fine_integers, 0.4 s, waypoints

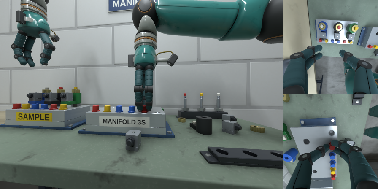R 435 27 78, -1 1 -100, -100 0 1, 6, tips 0 -12 145, 12 9 146, -12 13 147. L 462 397 218, 1 -1 -100, 0 -100 1, 44, tips 0 32 146, 12 -30 147, -12 -30 147. Base. Head 6 0. Camera 183 9 105, 99 10 0, 10 -99 0
43488,2707,7811,-22204,22196,172,551,0,-1162,14476,1152,870,14550,-1151,1329,14680,46232,39725,21783,31361,2,101,4439,0,3171,14569,1152,-2978,14684,-1151,-2979,14684,0,0,0,1028,16

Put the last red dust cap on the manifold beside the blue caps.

43576,2659,7700,-22184,22192,106,2131,0,-1789,14470,1152,2005,14609,-1151,2154,14676,46261,39718,21751,31363,3,91,4483,0,3203,14599,1151,-3015,14691,-1152,-3015,14691,9,0,-1,1028,1
